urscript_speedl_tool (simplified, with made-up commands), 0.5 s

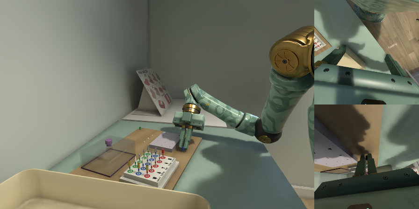R 94 305 630, -27 76 -59, 91 0 -42, 7. L 273 16 189, 0 100 0, 40 0 -92, 110. Base. Camera 335, 0 24 97, 100 0 0

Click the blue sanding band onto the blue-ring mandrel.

right: speedl(in_tool([0.006, 0.001, 0.006, 0.00, 0.00, 0.00]), a=5)
right: rq_move(255)
left: speedl(in_tool([0.000, 0.000, 0.000, 0.00, 0.00, 0.00]), a=5)
left: rq_move(0)
set_base([0.000, 0.000, 0.000])
